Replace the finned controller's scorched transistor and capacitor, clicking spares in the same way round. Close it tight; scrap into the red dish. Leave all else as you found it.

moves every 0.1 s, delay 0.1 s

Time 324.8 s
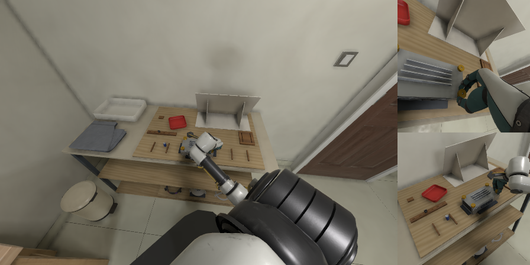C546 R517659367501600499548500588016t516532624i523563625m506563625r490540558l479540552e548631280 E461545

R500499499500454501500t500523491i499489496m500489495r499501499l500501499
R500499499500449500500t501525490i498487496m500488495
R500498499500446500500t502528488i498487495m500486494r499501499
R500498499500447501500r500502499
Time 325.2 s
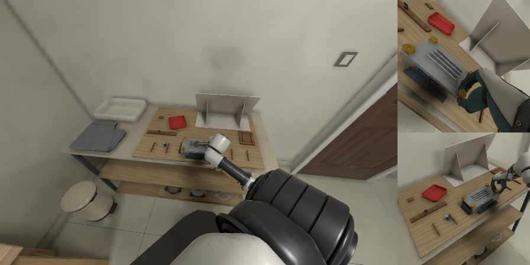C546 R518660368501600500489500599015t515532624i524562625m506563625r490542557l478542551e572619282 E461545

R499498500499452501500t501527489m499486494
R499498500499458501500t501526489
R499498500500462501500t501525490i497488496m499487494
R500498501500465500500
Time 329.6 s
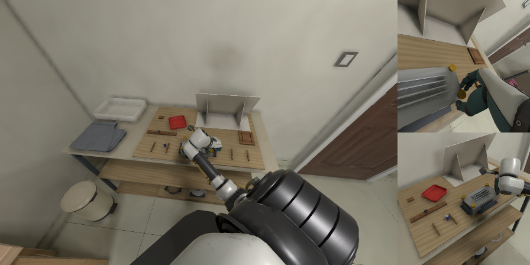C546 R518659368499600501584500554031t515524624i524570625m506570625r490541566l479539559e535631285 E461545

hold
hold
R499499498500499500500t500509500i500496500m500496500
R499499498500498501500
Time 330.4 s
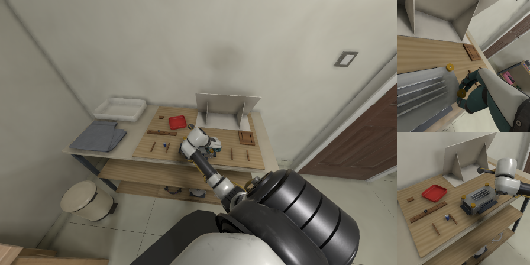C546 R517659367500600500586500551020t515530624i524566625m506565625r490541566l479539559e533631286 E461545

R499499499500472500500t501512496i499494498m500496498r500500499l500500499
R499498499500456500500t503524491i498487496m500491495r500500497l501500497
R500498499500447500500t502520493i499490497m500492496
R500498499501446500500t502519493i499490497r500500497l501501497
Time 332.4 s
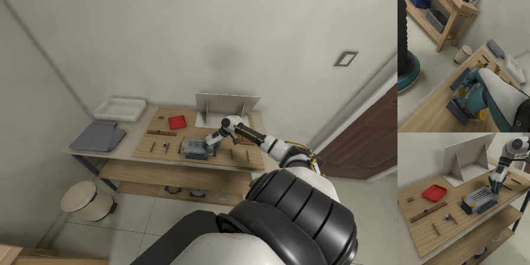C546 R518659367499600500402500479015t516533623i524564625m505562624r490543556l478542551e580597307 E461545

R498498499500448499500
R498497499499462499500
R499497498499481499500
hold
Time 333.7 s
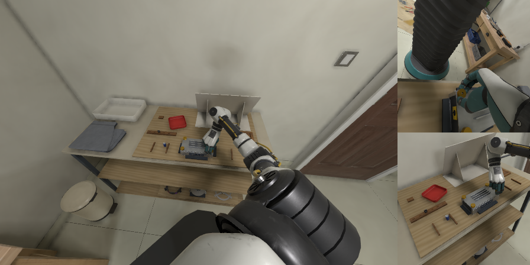C546 R517659367500600499438499421015t515533624i524563625m506562624r490543556l478542551e556608315 E461545

R500498498500508500500t500503500i500499500m500499500
R500498499501525500500t500499500i500502500m499502500
R501498499501543500500t501497500i500504500m500504500
R501498498500552500500t501494500i499506500m500506500r500499501l500499501
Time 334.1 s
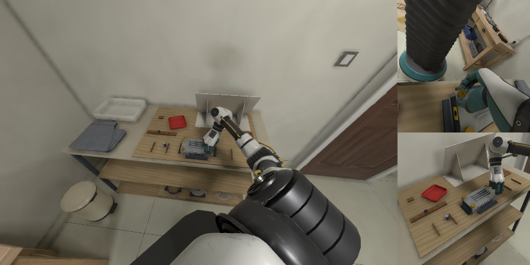C546 R518659367500600500427500431018t514531624i524565625m505563625r490543556l478542551e561607313 E461545

R501498498500553500500t501493500i500506500r500497503
R500498499500547501500t500495500i500502500m501503500r500498506l501498505
R499499499500542501500t500498500l501499504
R498499499500538500500r500500503
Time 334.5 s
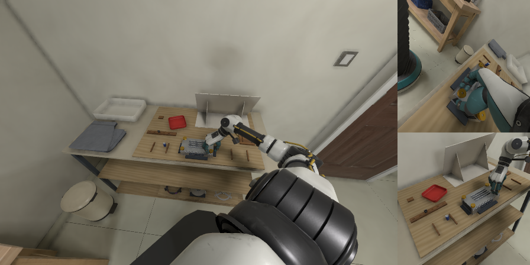C546 R518659367501600500400501493031t515524624i524571625m506569625r490540559l478540553e583595306 E461545

R498499499501536500500r500500502l500499504
R498499499501534500500r500500502l500499504
R499499499501533501500r500500502
R499499499500535501500r500500502
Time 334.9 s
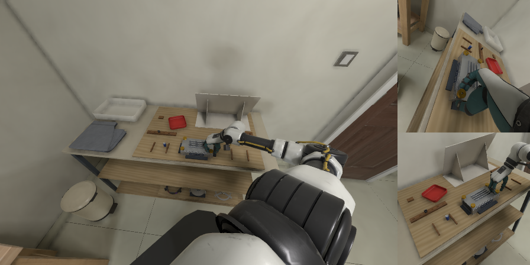C546 R518659367500600499412501547031t515524624i524570625m506569625r490540564l478539559e592588300 E461545

R498499499500538500500r500500502
R498499499500542500500
R498499499501548499500
R499499500501553499500
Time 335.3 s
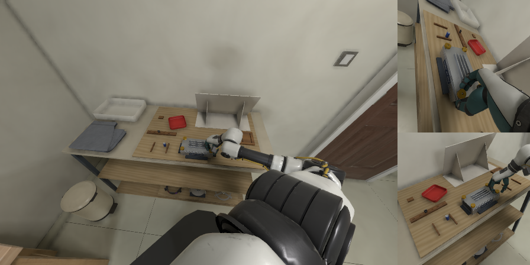C546 R517659367499600499448500585031t515524624i524570625m506569625r490540566l478539559e586605289 E461545

R498499500500556499500
R498499500499557499500
R498500500499558499500
R498500500499557499500
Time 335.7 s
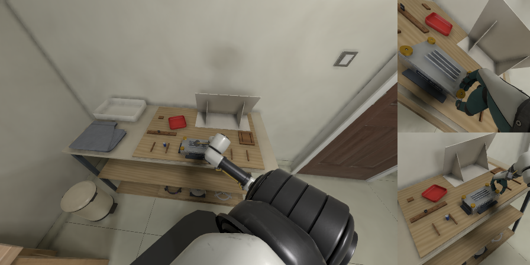C546 R517659368499600500512500599031t515524624i524570625m506569625r490540566l478539559e564624280 E461545

R498500499499557499500
R498499499499556499500
R498499499499541499500
R498499499499520499500
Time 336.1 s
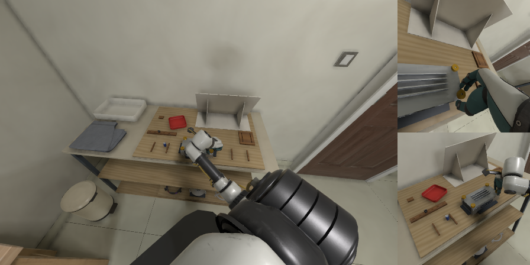C546 R518659368499600501583501556031t515524624i524570625m506569625r490540566l478539559e534631286 E461545

hold
R500498498499501499500
hold
hold
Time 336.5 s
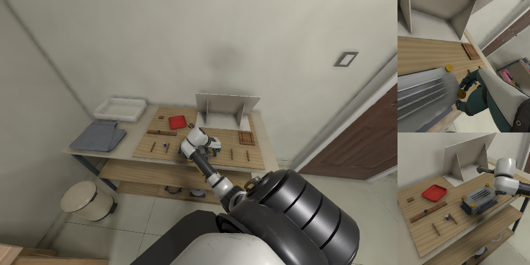C546 R517659367500600500588500547031t515524624i524570625m506569625r490540566l478539559e532631286 E461545

hold
R499499500
hold
hold
hold
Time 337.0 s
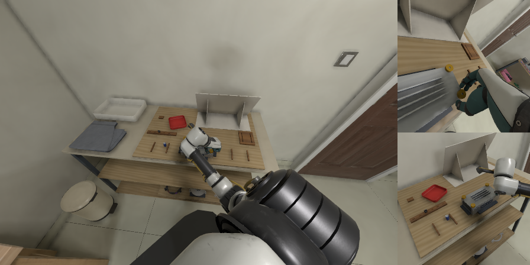C546 R517659367500600500588500547031t515524624i524570625m506569625r490540566l478539559e532631287 E461545

hold
R499498499500499500500t500505500i500495500m500496500
R500498499500498500500
R500499499501496500500i500495500m500496500
R500499499501495500500t500504500i500495500m500496500
R499499499500493500500t500499500m500496500
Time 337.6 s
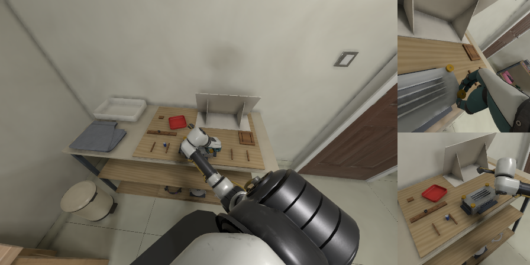C546 R517659367500600500586500551022t515528624i524564625m506565625r490540566l478539559e533631286 E461545

R500498499500488500500t500505498i500498499m500499499
R500499499500472500500t502518494i498492497m500494497r500500498l501501498
R500498499500457500500t503530488i498486494m499488494r500500497
R500498499500447500500t503532487i498484494m499487494r500500497l501500497
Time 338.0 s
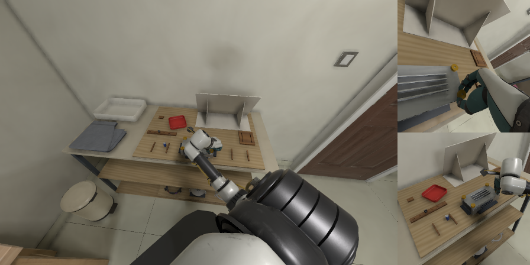C546 R518659367500600500569500572017t516531623i523562625m506562624r490540565l479539558e538631283 E461545

R500498499501445500500m499487494r500500497l500500498
R500497499501444500500r500500497l500500498
R500497500500444501500r500500497l500500498
R500498500500444501500i496485494r500500497l501501498
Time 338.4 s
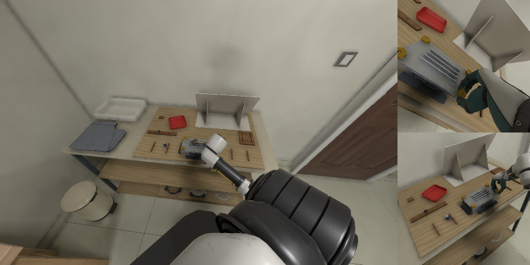C546 R518659368501600500502500600014t517533623i525561625m505561624r490540561l479540555e563625280 E461545

R500498500500446501500t500528488m501488495l501501498
R499497499500452500500t500527489i496485495r500501497l500501498
R499497500500458500500
R499498500500462501500t499525490i497485495l500501498
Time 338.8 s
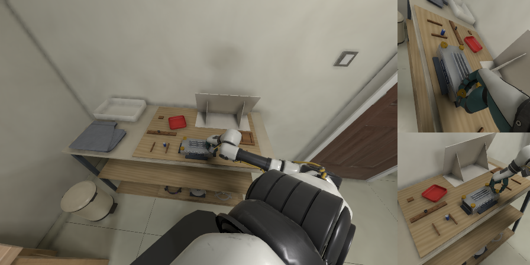C546 R517659367501600500431500573014t517533623i524562625m506562624r490541557l479541552e590595294 E461545

R500498500500464501500t499524491i498486495m500488495r499501499
R500498500500466500500t499523491i498487495m500490495l500501499
R500498500500467500500t500520492i498489496m500491496r500502499
R500498501499465500500t500519493
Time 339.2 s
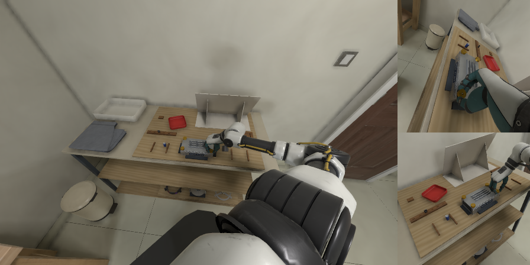C546 R518659367500600500408500538014t515532624i524561625m506562624r490542556l478542551e592587302 E461545

R500498501499462500500t500520493m500490496
R499498500500460500500t500521492i497487495m500488495
R499498500500456500500t500522491
R499498500500452500500t500523491
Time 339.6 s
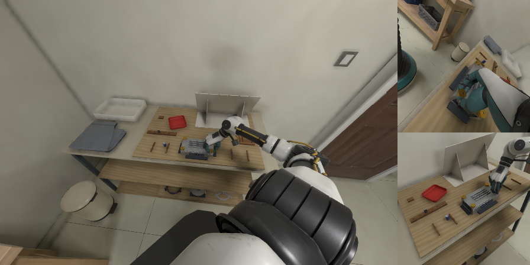C546 R518659368500600501402500479015t515533623i524562625m506563624r490543556l478542551e580597307 E461545

R499498500500448499500t500524490i497486495m500487494
R498498500500448499500t501525490
R498497499499462499500t501525490
R498497499499482499500
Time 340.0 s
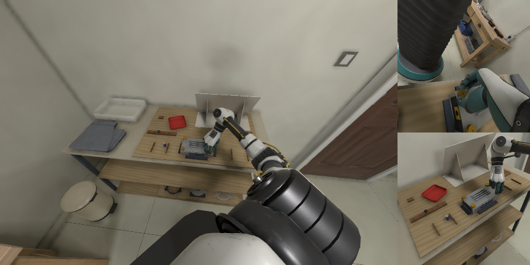C546 R518659368499600501431500427015t515532623i524562625m506562624r490543556l478542551e563606313 E461545

Rt500525490m499488495
R499497499500499499500
Rt500523491i497487495
hold
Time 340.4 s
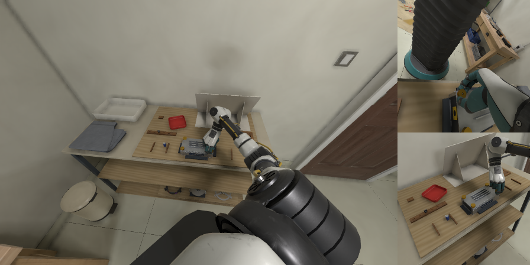C546 R517659368499600500438500422014t515532624i524561625m505562624r490543556l478542551e556608315 E461545

R498498499500501500500t500514495i498492497m500493497
R499498499500503500500t500503500i500499500m500499500
R499498499500512500500t500499500i500502500m500502500
R499498499500531499500t500497500i500504500m500504500
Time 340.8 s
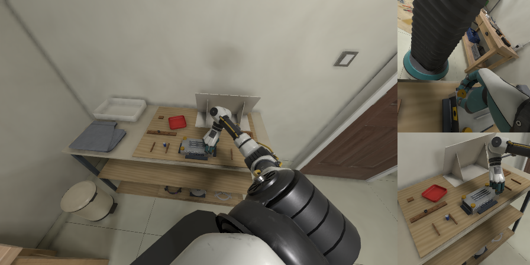C546 R518659368499600500436499423017t515531624i524562625m505563625r490543556l478542551e556608315 E461545

R500498499500547500500t500494500i500506500m500506500r500499501l500499501
R501498498500554500500t500494500i500506500r500499502l500500503
R501498498500552500500i500504500m501503500r500498506l500499504
R499498498500546501500t500498500m501501500r500499504l501497504
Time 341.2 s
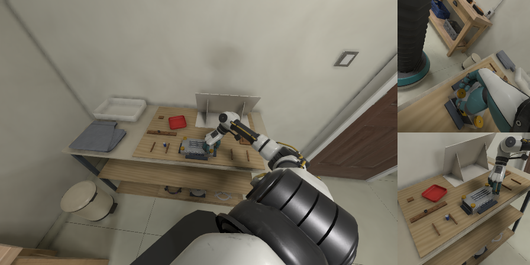C546 R518659368501600500403501474029t515525624i524569625m505569625r490542558l478542553e575601309 E461545

R498499499501541501500r500497504l501498505
R498499499501537500500r500498503
R499499499500535500500r500499503l500500502
R499499498500534501500l500500502
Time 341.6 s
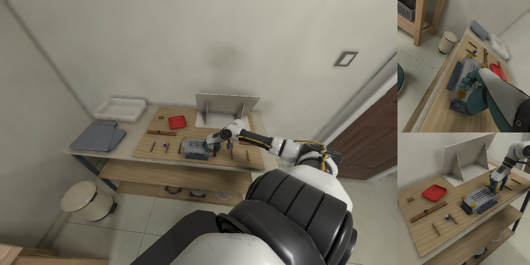C546 R518659368501600500404501529031t515523624i524570625m506569625r490539563l479539558e589588304 E461545

R498499498501533501500
R498499498501536500500r500501501
R498499499500540500500
R499499499500543500500r500501501
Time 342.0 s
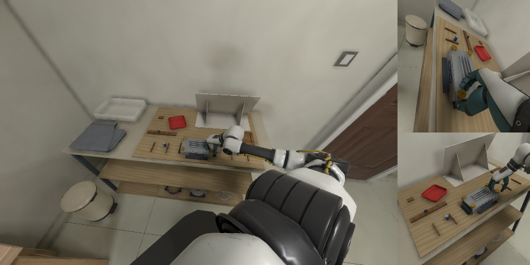C546 R517659367500600500434500575031t515523624i524570625m506569625r491540565l479539560e590595294 E461545

R499499500500548500500
R498499500500554499500
R498499500500557499500
R498499500500557499500
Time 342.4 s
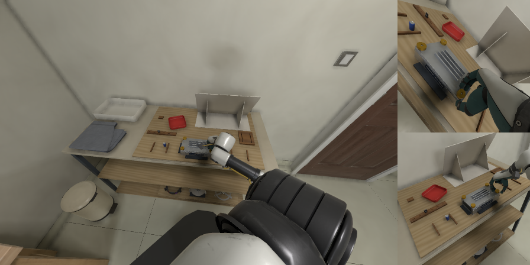C546 R517659367499600500489500599031t515523624i524570625m506569625r491540566l479539560e578614284 E461545

R498500500499557499500
R498501499499557499500
R498500499499557499500
R498499499499553499500
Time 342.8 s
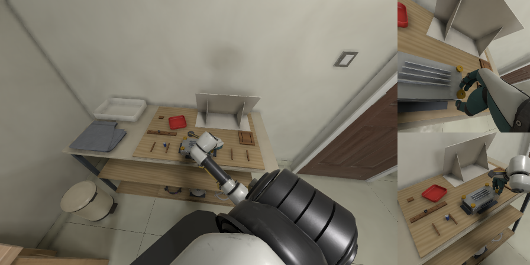C546 R518659368499600501561500579031t515523624i524570625m506569625r491540566l479539560e547630281 E461545

R498498499499536499500
R498499499
hold
hold
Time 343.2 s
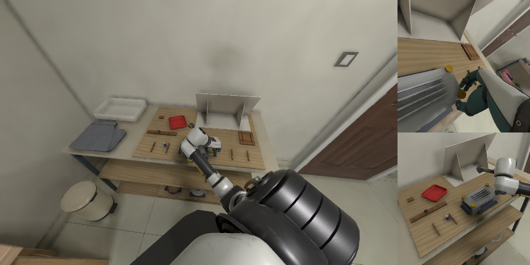C546 R518659367500600501588500547031t515523624i524570625m506569625r491540566l479539560e533631286 E461545

hold
Rt500509500i499491500m500496500
R499499499499498500500
R500499499499496500500t500504500i500496500
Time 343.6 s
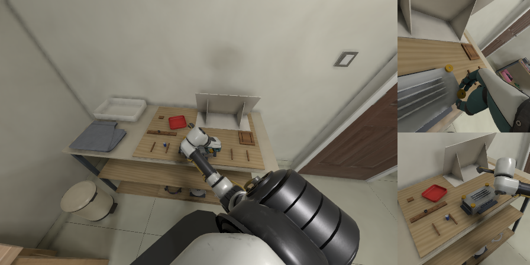C546 R517659368500600500588500548024t515528624i524565625m506567625r491540566l479539560e532631287 E461545

R500499499500495500500t500498500m500496501
R500499499500493500500
R500498499500488500500t500499500m500499500
R500498499500472500500t501512497i499494499m500496498r500500499l500500499
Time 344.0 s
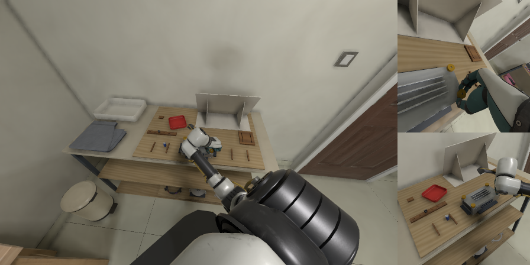C546 R518659368500600499583501555021t515528624i524564625m506564626r491540566l479539560e534631286 E461545

R500499499501457500500t502521494i498490497m500493496r500500497l501500497
R500499498501447500500t501517495i499492498
R500498498500445500500t501519494i499490497m500493497r500500497l501500497
R500498499500445500500t501522492i498488496m499492496r499500497l500500497
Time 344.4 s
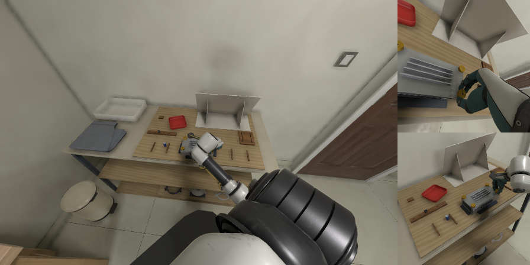C546 R518659368501600500539500592016t516531624i524563625m506562624r491540563l479539557e549630280 E461545

R500498499500445501500t501524491i497486495m499490496
R500498499500444501500t502528488i497485494m499489495r500500497l500500498
R500498499500445501500t502530486i497483493m500487494r500501497l500501498
R499498500500452501500t501529487l500501498
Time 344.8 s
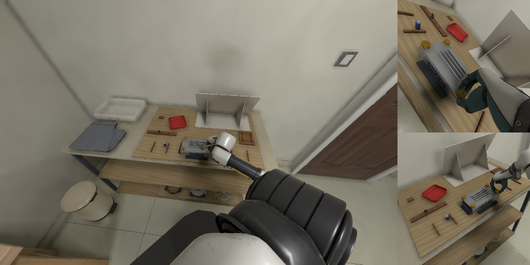C546 R518659367501600500464500593014t517533623i524563625m505562624r490540559l479539554e579613285 E461545

R499497500499458501500r500501498l500501498
R499497500499462501500r500501498l500501498
R499498500500465500500
R499498500500466500500t501527488m500488494r500501499l500501499
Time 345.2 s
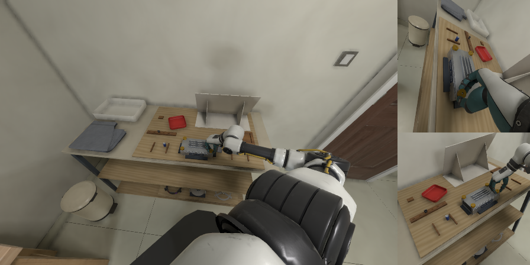C546 R518659367500600500419500558014t516533623i524563625m506562624r490541557l478541552e592591297 E461545

R500498500500467500500t500526489i498484495m500488495r499502499
R500498500500465500500
R499498500500462500500
R499498500500459500500t500523490i497486494m500489495
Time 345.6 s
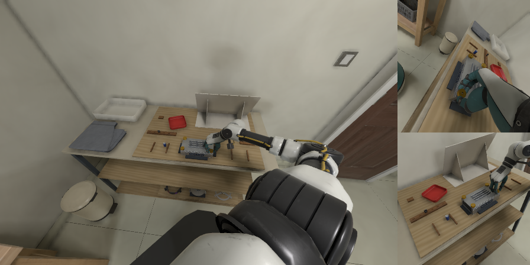C546 R518659367501600500400501508014t516533623i525562625m506562624r490543556l478542551e587591305 E461545

R499498500499456500500t500522491i497487495m500490495
R499498500499452500500t499520493i497488496m500491496
R499498500500449500500t500520492m500490496
R498498499500448500500t500521492
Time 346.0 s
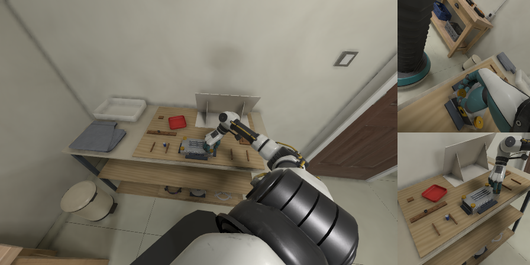C546 R518659368499600500411499455015t516533623i525562625m505563624r490543556l478542551e574601309 E461545

R498497499500462499500i497487495
R498497499499481499500
hold
hold
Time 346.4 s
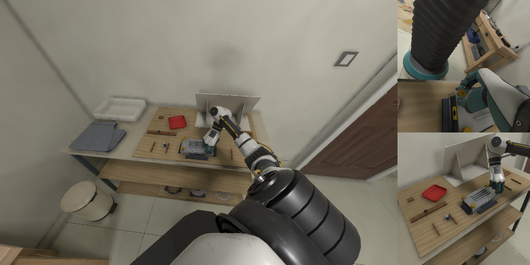C546 R518659367499600499438499422015t516533623i525562625m505562624r490543556l478542551e557608315 E461545

R499498499501503499500t500519493i497489496m500492496
R499498499501508499500t500508498i499495499m500496499
R500498499500526499500t500499500i500501500m500501500
R500498499500544499500t500498500i500503500m500503500
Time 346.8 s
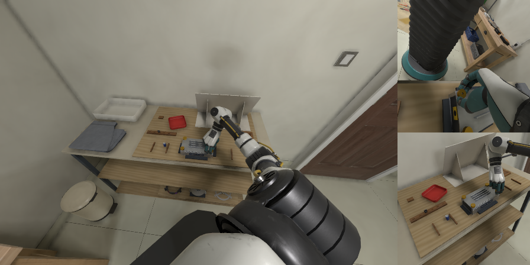C546 R517659368500600500433500426016t516532624i525563625m505562625r490543556l478542551e557608315 E461545

R500498499500552500500t500496500i500504500m500505500
R500498498500552500500t500494500i499505500m500506500r500498504l501498502
R500499498500548500500t500494500l500499503
R499499498500542500500m501502500r500498507l501498506
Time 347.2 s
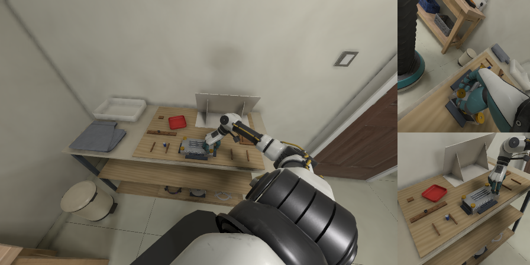C546 R518659368501600499401501486027t516526624i524568625m505569625r490542558l478541552e578598308 E461545

R499499499501538500500t500499500l500500504
R499499499501536500500r500500504l500500502
R499499498501534501500m500500501l500500502
R498499498501533501500r500500502
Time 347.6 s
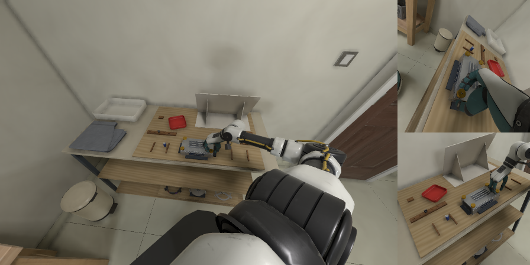C546 R518659367501600499407501537031t515524624i524570625m506570625r490541564l478540557e590587303 E461545

R498499499501534500500
R498499499500539500500r500500502l501500501
R499499499500542500500
R499499500500547500500
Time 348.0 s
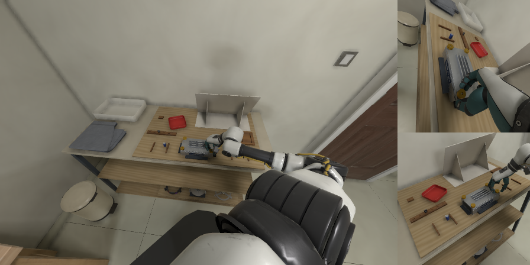C546 R517659367500600499436500577031t515524624i524570625m506570626r490541566l478540559e591594295 E461545

R499499500500552499500l500499501
R498499500500556499500
R498500499500557499500
R498500499499558499500
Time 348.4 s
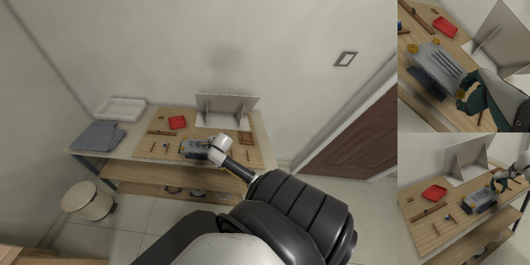C546 R517658368499600500502500600031t515524624i524570625m506570626r490541566l478539560e573619283 E461545

R498500499499558499500
R497500500499557498500
R498500500499556498500
R498499499499542499500
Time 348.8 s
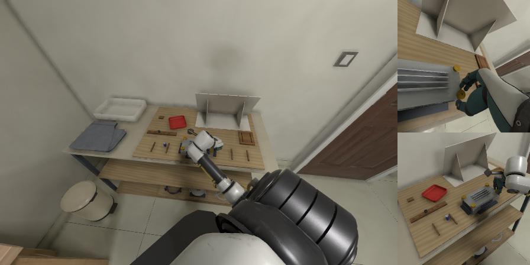C546 R518659368499600501572500569031t515524624i524570625m506570626r490541566l478539560e543631282 E461545

R498499498499520499500
R499499498
hold
hold
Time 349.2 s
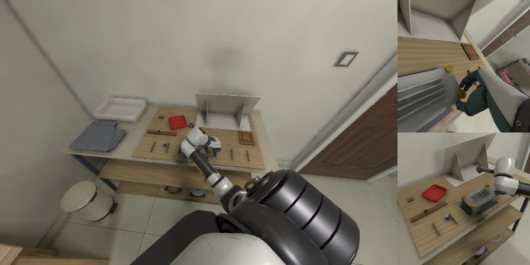C546 R518659367500600500588500547031t515524624i524570625m506570626r490541566l478539560e532631287 E461545

Rt500507501i500495500m500494500
R499499499500498500500t500509501
R499499499500497500500t500504500i500495500m500494499
R500499499500495500500t500500499i500495500m500496500
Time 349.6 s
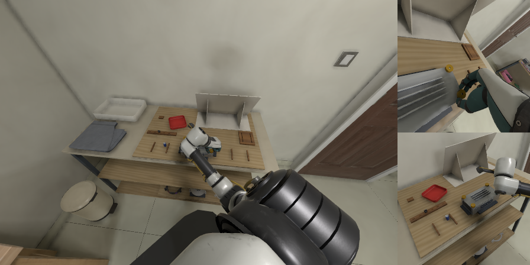C546 R517659367500600500587500549021t515529625i524565625m506565626r490541566l478539560e532631287 E461545

R500499499500493500500t500509497i499496499m500496498r500500499l501500499
R500499499500487500500t501519495i499493498m500493497r500500497l501500497
R500499499500472500500t502525492i498491497m500491496
R500498499500456500500t502525491i498490496m500490496r500500497l501500497
